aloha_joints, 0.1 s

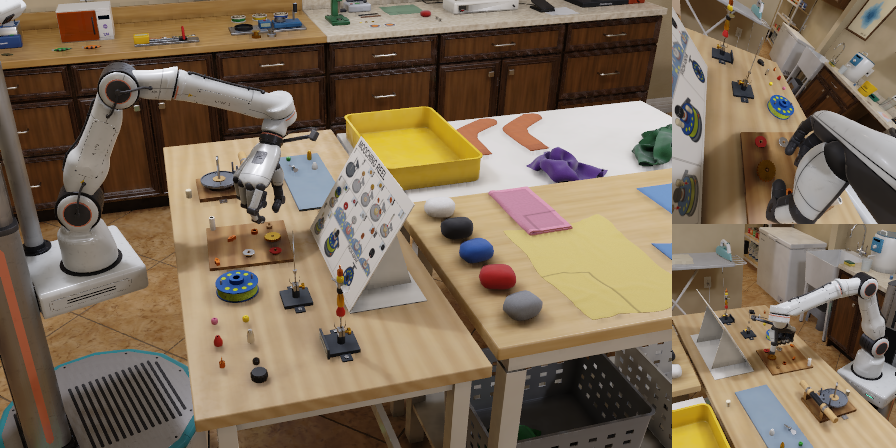R joints 21 19 90 -68 115 95, 482 -295 77, 2 -4 -100, -86 -51 0, 30, tips 23 31 157, 23 102 158, 9 62 105, -14 58 94, -30 55 85. Torso joints 383. Base. Camera -260 -1877 999, 45 75 -48, 85 -52 -2
[0.364, 0.337, 1.566, -1.184, 2.005, 1.662, 0.22, 0.023, 0.031, 0.157, 0.023, 0.102, 0.158, 0.009, 0.062, 0.105, -0.014, 0.058, 0.094, -0.030, 0.055, 0.085, 0.383, 0.000, 0.000, 0.000]

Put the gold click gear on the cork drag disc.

[0.388, 0.382, 1.557, -1.161, 1.986, 1.731, 0.22, 0.023, 0.031, 0.157, 0.023, 0.102, 0.158, 0.009, 0.061, 0.105, -0.014, 0.058, 0.094, -0.030, 0.055, 0.085, 0.383, 0.000, 0.000, 0.000]
